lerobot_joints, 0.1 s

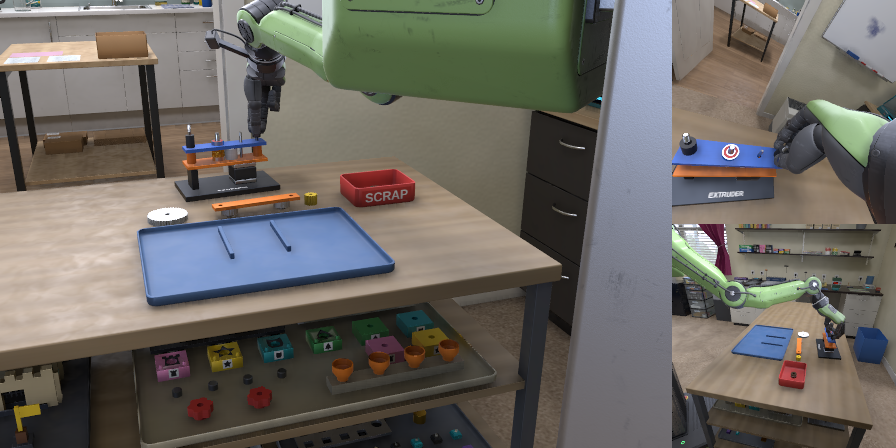R joints 42 29 57 -70 44, 647 -499 969, 9 3 -100, 54 -84 2, 6, tips 15 34 124, 24 55 125, 6 56 125, -10 42 57. Torso joints 785. Base. Camera -135 445 1245, 51 -78 -36, -84 -54 -1
{"j1.pos": 42.2, "j2.pos": 29.5, "j3.pos": 56.5, "j4.pos": -69.6, "j5.pos": 44.5, "grip.pos": 6, "thumb_x.pos": 14.6, "thumb_y.pos": 34.2, "thumb_z.pos": 124.3, "index_x.pos": 24.4, "index_y.pos": 54.7, "index_z.pos": 125.5, "middle_x.pos": 6.3, "middle_y.pos": 55.7, "middle_z.pos": 124.8, "ring_x.pos": -9.8, "ring_y.pos": 42.3, "ring_z.pos": 56.8, "t1.pos": 784.9, "forward.pos": 0.0, "left.pos": 0.0, "turn_left.pos": 0.0}

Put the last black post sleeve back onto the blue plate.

{"j1.pos": 41.8, "j2.pos": 29.4, "j3.pos": 56.0, "j4.pos": -68.7, "j5.pos": 44.7, "grip.pos": 6, "thumb_x.pos": 14.6, "thumb_y.pos": 33.2, "thumb_z.pos": 124.3, "index_x.pos": 24.4, "index_y.pos": 55.7, "index_z.pos": 125.5, "middle_x.pos": 6.3, "middle_y.pos": 56.7, "middle_z.pos": 124.8, "ring_x.pos": -9.8, "ring_y.pos": 41.5, "ring_z.pos": 57.3, "t1.pos": 784.9, "forward.pos": -0.1, "left.pos": 0.0, "turn_left.pos": 0.0}
